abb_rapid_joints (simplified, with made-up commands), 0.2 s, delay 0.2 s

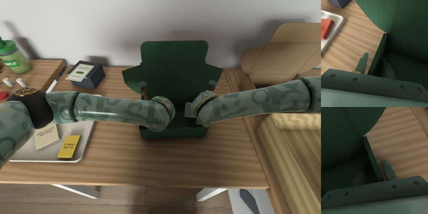R joints 93 34 -110 118 68 -98 134, 511 -152 29, 56 -14 -82, -15 -99 6, 42. L joints 80 15 -96 105 82 -136 148, 507 78 35, 58 34 -75, 23 -94 -24, 35. Torso joints 263. Base. Head 0 52. Camera 170 -1 492, 62 0 -78, 0 -100 0
T_ROB_R: MoveAbsJ [93.4,33.8,-110.1,117.6,67.9,-98.0,133.6], v10, fine, tool0;
T_ROB_R: g_MoveTo 41.8;
T_ROB_L: MoveAbsJ [79.8,15.1,-96.2,105.3,82.4,-135.6,148.3], v10, fine, tool0;
T_ROB_L: g_MoveTo 35.0;
Set_torso [263.4];
Set_base [0.0,0.0,0.0];
Set_head [0.0,51.7];

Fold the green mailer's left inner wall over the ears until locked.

T_ROB_R: MoveAbsJ [91.7,33.8,-111.1,117.2,63.6,-97.6,135.0], v40, fine, tool0;
T_ROB_L: MoveAbsJ [78.6,15.4,-96.7,103.6,79.9,-133.5,146.3], v50, fine, tool0;
T_ROB_L: g_MoveTo 33.8;
Set_torso [261.9];
Set_head [-0.1,51.7];
